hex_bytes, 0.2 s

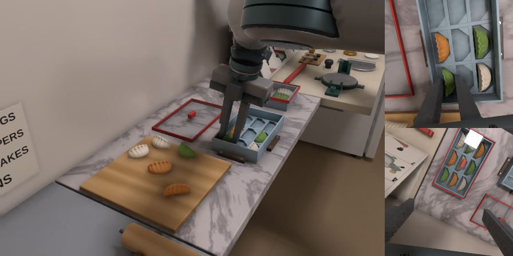R 131 248 1058, 0 100 0, -20 0 -98, 128. L 90 443 722, -12 99 7, 86 14 -49, 23. Camera 473, 0 50 86, 100 0 0

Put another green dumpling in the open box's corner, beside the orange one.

80080080080080080000080280F808800800800D05
